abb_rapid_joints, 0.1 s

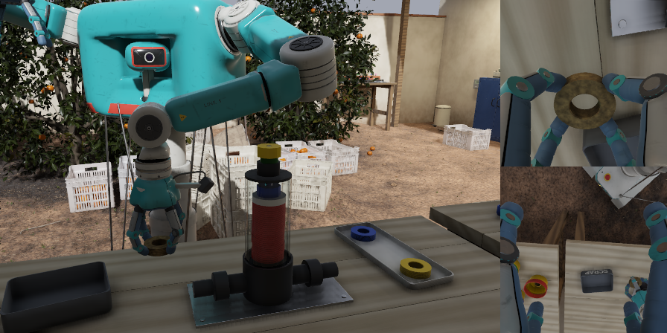R joints 99 49 -60 112 113 -101 -2, 351 -115 427, -1 0 -100, 0 100 0, 126, tips 0 -73 123, 72 0 123, 0 72 123, -72 0 123. L joints 53 57 -71 101 72 -74 -49, 424 285 72, -1 -1 -100, 24 97 -1, 45, tips 0 31 122, 30 0 122, 0 -28 122, -29 0 122. Torso joints 498. Base. Camera 944 711 386, -87 -41 -26, -43 90 0
T_ROB_R: MoveAbsJ [99.4,49.0,-60.1,112.0,113.2,-101.0,-1.7], vmax, fine, tool0;
T_ROB_R: g_MoveTo 126.1;
T_ROB_R: Set_thumb [0.0,-72.5,123.2];
T_ROB_R: Set_index [72.4,0.0,123.3];
T_ROB_R: Set_middle [0.0,72.4,123.3];
T_ROB_R: Set_ring [-72.4,0.0,123.3];
T_ROB_L: MoveAbsJ [52.6,57.5,-71.0,101.2,71.6,-74.2,-49.0], vmax, fine, tool0;
T_ROB_L: g_MoveTo 45.5;
T_ROB_L: Set_thumb [0.0,31.0,121.7];
T_ROB_L: Set_index [29.6,0.0,122.3];
T_ROB_L: Set_middle [0.0,-27.9,122.1];
T_ROB_L: Set_ring [-29.2,0.0,122.2];
Set_torso [498.2];
Set_base [0.0,0.0,0.0];

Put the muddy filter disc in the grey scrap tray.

T_ROB_L: MoveAbsJ [57.1,50.1,-68.7,90.4,73.6,-77.9,-40.3], vmax, fine, tool0;
T_ROB_L: g_MoveTo 31.0;
T_ROB_L: Set_thumb [0.0,5.4,109.0];
T_ROB_L: Set_index [-12.4,0.0,94.9];
T_ROB_L: Set_middle [0.0,11.6,96.1];
T_ROB_L: Set_ring [12.2,0.0,95.2];
